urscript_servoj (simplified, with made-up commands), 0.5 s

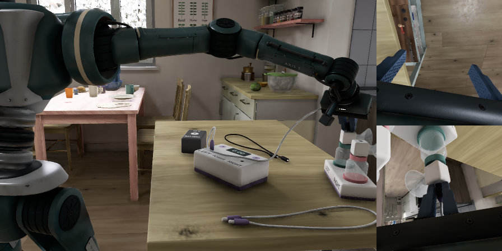R joints 105 62 107 49 -70 -70 -93, 242 -858 157, 61 -31 -73, 47 89 1, 12. L joints 102 6 -86 88 -78 95 -98, 414 -49 251, 0 0 -100, 0 100 0, 110. Torso joints 446. Base. Camera -712 -595 374, 95 19 -24, 20 -98 1
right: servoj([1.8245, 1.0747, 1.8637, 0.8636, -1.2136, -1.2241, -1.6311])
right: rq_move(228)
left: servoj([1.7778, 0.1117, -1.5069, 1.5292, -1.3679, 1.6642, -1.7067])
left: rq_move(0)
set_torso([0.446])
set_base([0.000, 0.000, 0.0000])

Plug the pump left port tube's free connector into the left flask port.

right: servoj([1.8249, 1.0663, 1.8602, 0.8757, -1.2046, -1.2166, -1.6414])
right: rq_move(255)
left: servoj([1.7771, 0.1138, -1.5071, 1.5320, -1.3685, 1.6632, -1.7061])
set_base([0.000, 0.000, -0.0001])
